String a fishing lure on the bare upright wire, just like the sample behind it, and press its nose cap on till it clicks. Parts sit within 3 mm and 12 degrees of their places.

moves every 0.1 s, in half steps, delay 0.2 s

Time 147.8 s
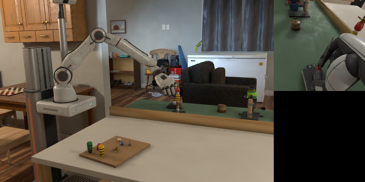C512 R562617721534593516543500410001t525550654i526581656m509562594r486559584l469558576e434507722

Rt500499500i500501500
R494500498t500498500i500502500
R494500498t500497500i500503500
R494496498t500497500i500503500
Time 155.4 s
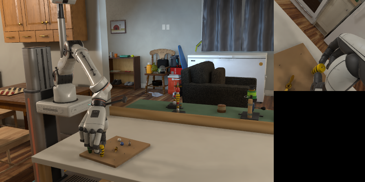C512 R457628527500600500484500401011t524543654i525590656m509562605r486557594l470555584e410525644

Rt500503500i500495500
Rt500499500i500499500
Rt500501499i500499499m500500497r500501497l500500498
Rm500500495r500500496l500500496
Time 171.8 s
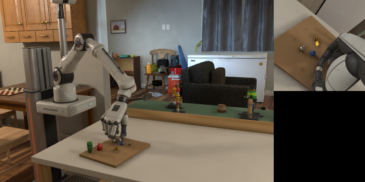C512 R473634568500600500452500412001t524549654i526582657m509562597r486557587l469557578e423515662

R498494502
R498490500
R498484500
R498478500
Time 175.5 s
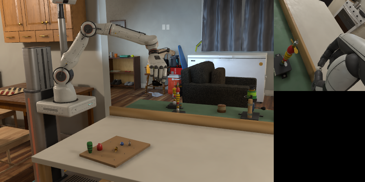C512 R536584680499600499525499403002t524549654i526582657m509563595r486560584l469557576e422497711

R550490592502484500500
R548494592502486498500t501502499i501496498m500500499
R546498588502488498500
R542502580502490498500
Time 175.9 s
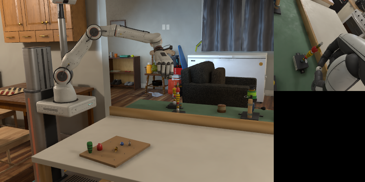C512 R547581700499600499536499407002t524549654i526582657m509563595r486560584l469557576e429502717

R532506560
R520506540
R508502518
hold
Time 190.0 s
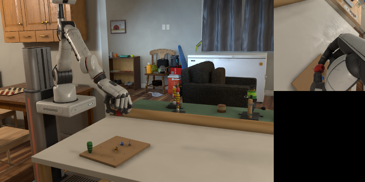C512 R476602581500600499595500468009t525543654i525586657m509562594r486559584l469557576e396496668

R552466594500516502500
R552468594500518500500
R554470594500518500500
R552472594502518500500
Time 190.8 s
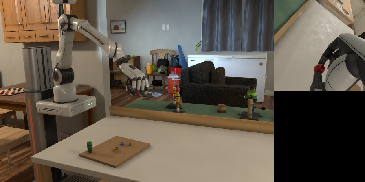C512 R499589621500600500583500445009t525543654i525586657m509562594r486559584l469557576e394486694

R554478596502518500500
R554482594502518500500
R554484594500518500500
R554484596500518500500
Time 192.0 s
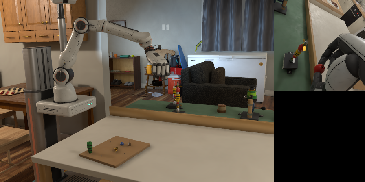C512 R534580680500600500556500417009t525543654i525586657m509562594r486559584l469557576e413491710

R552502594502512500500
R550504592500510498500
R548508586500508498500
R536508566
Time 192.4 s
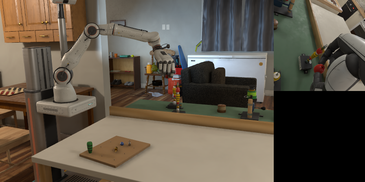C512 R547580701499600500548500412009t525543654i525586657m509562594r486559584l469557576e427501718

R524506544
R512500522
hold
hold
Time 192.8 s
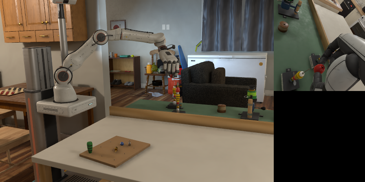C512 R557582719500600499543500410009t525543654i525586657m509562594r486559584l469557576e437511725

hold
hold
R496498498500502500500
R502500500
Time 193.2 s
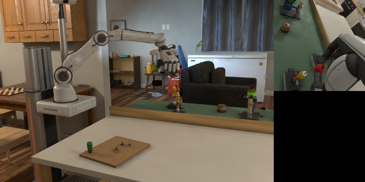C512 R558582720500600500543500410009t525543654i525586657m509562594r486559584l469557576e438512725

R512504504
R516508504
R508512502
R500516500
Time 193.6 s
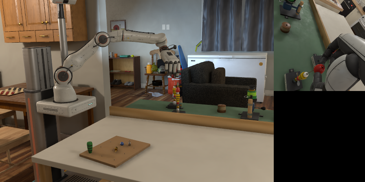C512 R560583720500600500542500409009t525543654i525586657m509562594r486559584l469557576e440514726

R496518498500498498500
R496526498500492498500
R496538498500484500500
R498546498500480500500
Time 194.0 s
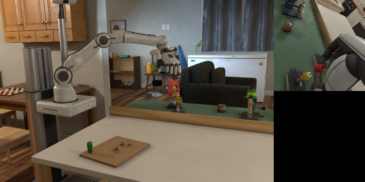C512 R561587720500600500544500410009t525543654i525586657m509562594r486559584l469557576e441515726

R498544498500484500500
R496528498502490498500
R496510500
hold
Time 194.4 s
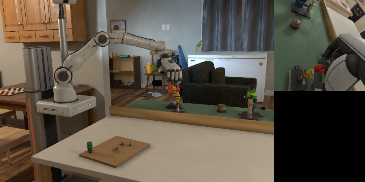C512 R561596720499600499553500415009t525543654i525586657m509562594r486559584l469557576e439513725

hold
R498498498
hold
hold
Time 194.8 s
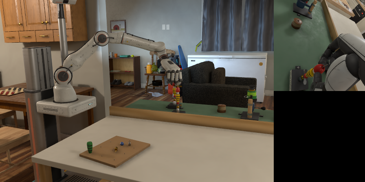C512 R561597720500600500555500416009t525543654i525586657m509562594r486559584l469557576e439512724

R496500496
hold
R496498496
hold
hold
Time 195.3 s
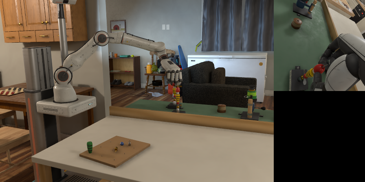C512 R561597720500600500555500416009t525543654i525586656m509562594r486559584l469557576e438512724

Rt500502499i500499500
Rt500501500
Rt500499500i500501500
Rt500499500i500502500
Rt500498500i500503500
Rt500497500i500503500
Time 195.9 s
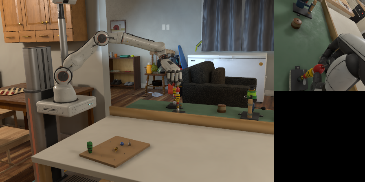C512 R561597720500600500555500416010t525542655i525586657m509562594r486559584l469557576e438512724

Rt499493500i499508500m500500503r500499502l500499502
Rt499495500m500499507r500498506l501498504
Rt499499500m500500508r500499507l501497504
Rm499500507r500499506l501498504
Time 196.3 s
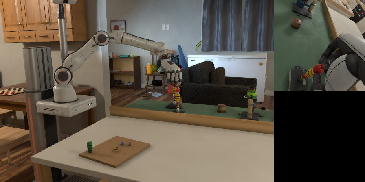C512 R560597719500600500555500416015t525540655i525589657m509562594r486559584l469557576e438512724

R494494496m499500504l500500503
R482480486m500500503r500500503l500500502
R466464472l500501502
R450448454500498500500m500500501
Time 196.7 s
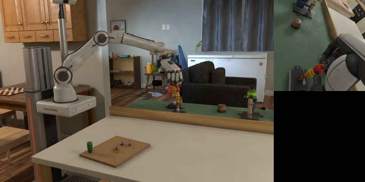C512 R560597719500600500555500416020t524537655i524596657m509562604r486557592l470554582e438512724

R440446438500494500500l500501502
R438448424500490500500
R438456418500490502500
R442464412500490502500
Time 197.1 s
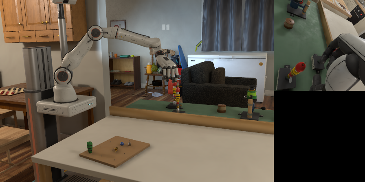C512 R553590712501600500556500417020t524537655i524596657m509562605r486557594l470555584e428501719

R444470408500488502500
R444476406500488502500
R444480404500488500500
R448484404500488500500
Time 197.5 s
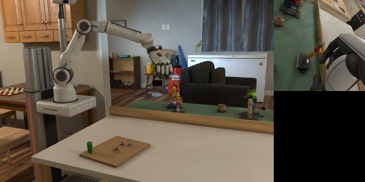C512 R539580692500600500564500423020t524537655i524596657m509562605r486557594l469556585e413491712

R448488402498486500500
R450492400498486500500
R450496398500486500500
R452498398500486500500
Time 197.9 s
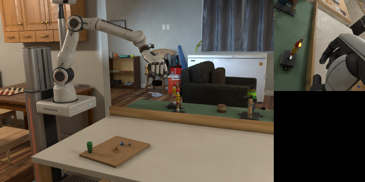C512 R527577671500600500571500430020t524537655i524596657m509562605r486557594l469556585e401486706

R452502398500486500500
R454504400500486500500
R454506398498486500500
R456510398498484500500
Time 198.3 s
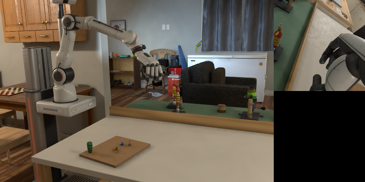C512 R517577649500600501579500438020t524537655i524596657m509562605r486557594l469556585e395485702

R456514398500484500500
R458514398500484500500
R458516400498484500500
R458520402498484498500
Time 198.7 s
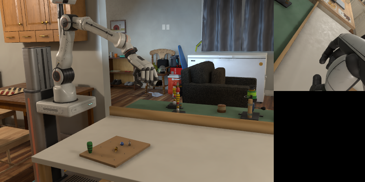C512 R508580627500600501585501448020t524537655i524596657m509562605r486557594l469556585e395486695

R458524402500484500500
R460524400498486500500
R460528402498486500500
R460530404500486498500
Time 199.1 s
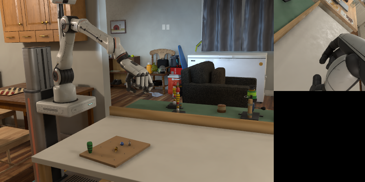C512 R499584606500600501591501459020t524537655i524596657m509562605r486557594l469556585e398489685

R462532404500486498500
R462536404498486500500
R462540406498486500500
R464544408498486500500
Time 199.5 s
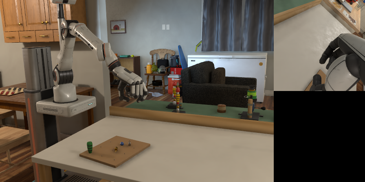C512 R491591584500600501595500469020t524537655i524596657m509562605r486557594l469556585e401497670

R464548408498488498500
R466552412500488498500
R466554416500490500500
R468560418498490500500
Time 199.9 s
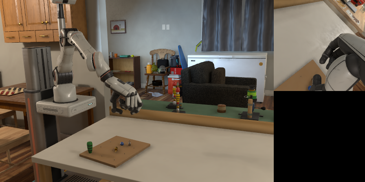C512 R483601564500600500598500480020t524537655i524596657m509562605r486557594l469556585e403510653

R470566424498490498500
R472572434498492498500
R476568446498494500500
R484552464
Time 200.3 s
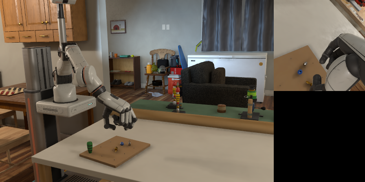C512 R476614546500600501599500488020t524537655i524596657m509562605r486557594l469556585e403530637

R490534478
R496512492
hold
R500496502
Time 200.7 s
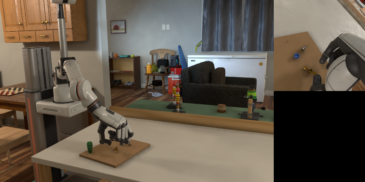C512 R472626537500600501600500491020t524537655i524596657m509562605r486557594l469556585e403548630

hold
hold
hold
hold
R500496506
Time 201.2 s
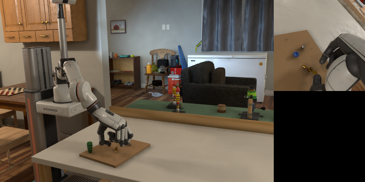C512 R472627536500600500600500491020t524537655i524596657m509562605r486557594l469556585e403548630

R502496508
hold
hold
hold
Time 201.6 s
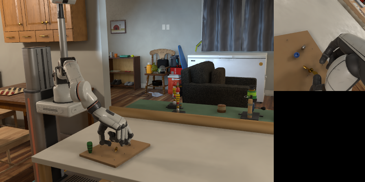C512 R472627537500600500600500491020t524537655i524596657m509562605r486557594l469556585e403547630

R500510512t500505500i500495500
R502524520
R502524518i500495500
R500516510t500502500i500495500
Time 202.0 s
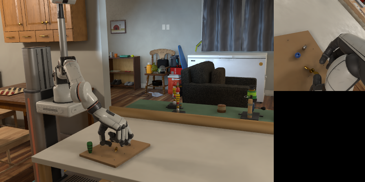C512 R473629538500600500600500491016t524539655i524593657m509562605r486557594l469556585e403546631

R498506504
Rt500502500i500497499
Rt500499500
Rt500500499i500497498m500500499r500500499l501500498
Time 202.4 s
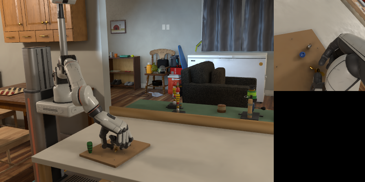C512 R473632540500600500600500491010t524543655i525588657m509561605r486557594l469556585e403544631

Rt500501500i500497500m500500501r499500500l501500500
Rt500505500i500495500
Rr500500501
Rt500505500i501495500
Ri501495500m500501500
Rt500503500i501495500
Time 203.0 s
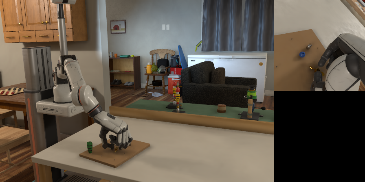C512 R473632540500600500600500491005t524547655i525584657m509561605r486557594l470556585e403544631

Rt500503500i500495500
Rt500504500i500495500
Rt500504500i500495500
Rt500500499i500499499
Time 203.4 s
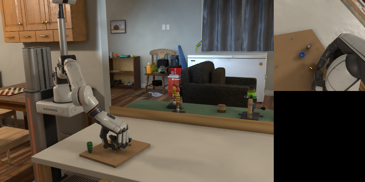C512 R473632540500600500600500491000t524550655i526579657m509562605r486557594l470556585e403544631

Rt501502498i501497497m500500498r500500498l500500498
Rm500499495r500500496l500500496
Rt500504499i500497499r500500496l501500496
Rm500500495r500500496l501501496
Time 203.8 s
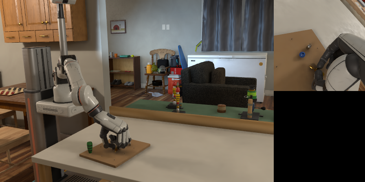C512 R473632540500600500600500491000t524551655i526577657m509562605r486557594l470556585e403544631

Rm500500496r500500496l501501496
Rm500500496r500500496
Rm500501496r500501497l500501497
hold
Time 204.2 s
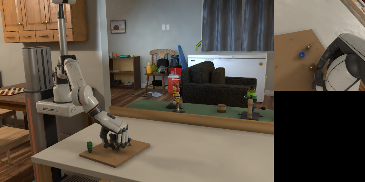C512 R473632540500600500600500491000t524551655i526577657m509561598r486557588l470556579e403544631

Rr499502498
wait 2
R500498502
R500494502
R500490502
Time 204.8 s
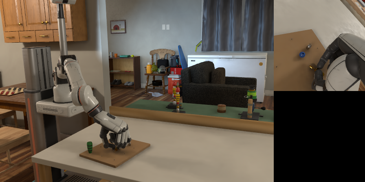C512 R473632540500600500600500491000t524551655i526577657m509562594r486559584l470558576e403544631

R500484502
R498478502
R498476502
R498484502
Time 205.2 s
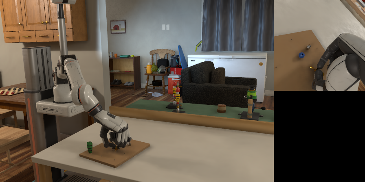C512 R473631540500600500600500491000t524551655i526577657m509562594r486559584l470558576e403544631

hold
hold
R506478510
R512454518500504500500
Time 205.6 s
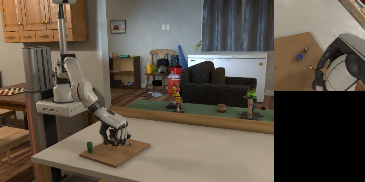C512 R473628539500600500600500491000t524551655i526577657m509562594r486559584l470558576e403542632

R522428528500512500500
R526418538500520500500
R530410548498524500500
R530410554498528500500
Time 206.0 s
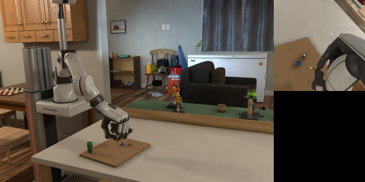C512 R475620542500600500599500487000t524551655i526577657m509562594r486559584l470558576e404535635

R534412558500530500500
R534418564500532502500
R536424570500534502500
R536428574500534500500
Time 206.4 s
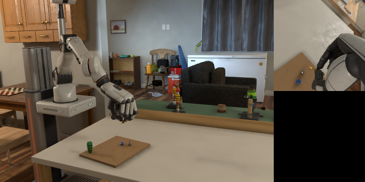C512 R481603551501600500595499469000t524551655i526577657m509562594r486559584l470558576e404514649

R536434578500534500500
R534442582500536502500
R534450584500536502500
R534454584500536502500
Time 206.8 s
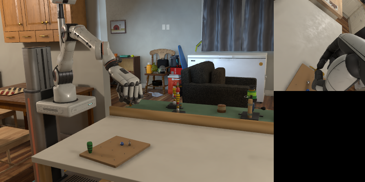C512 R490586568501600500582499443000t524551655i526577657m509562594r486559584l470558576e403500666

R534460584500536502500
R534466586500536502500
R534472588500538502500
R532476590500538502500
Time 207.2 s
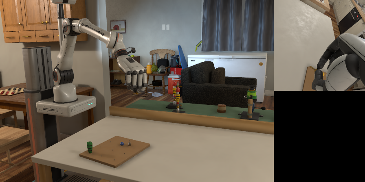C512 R497577584501600500566499425000t524551655i526577657m509562594r486559584l470558576e402492681

R532480588500536502500
R532484588502536502500
R532488592502538504500
R532492594502538504500
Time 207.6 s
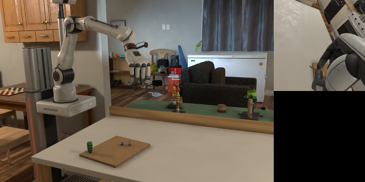C512 R506571605501600499540499408000t524551655i526577657m509562594r486559584l470558576e402489691

R532496594500538502500
R532498596502536502500
R532502598502536502500
R534506600502538502500
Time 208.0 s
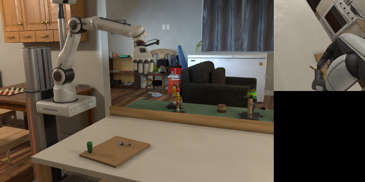C512 R513569625501600499513499401000t524551655i526577657m509562594r486559584l470558576e408490696

R534510600502536504500
R534510602502534504500
R534514602504534502500t501504498
R534518602504534502500
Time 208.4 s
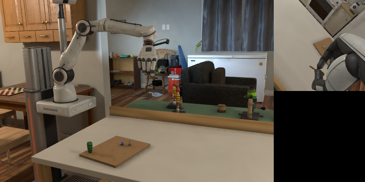C512 R521569646501600498486499401000t524551655i526577657m509562594r486559584l470558576e419495701

R534520602504532502500
R536522602502528502500
R534522596502524502500
R532524588504520500500
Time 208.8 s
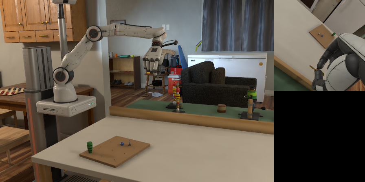C512 R529572668501600499462499408000t524551655i526577657m509562594r486559584l470558576e433505707

R524520566
R514516544
R506508520
R500502506
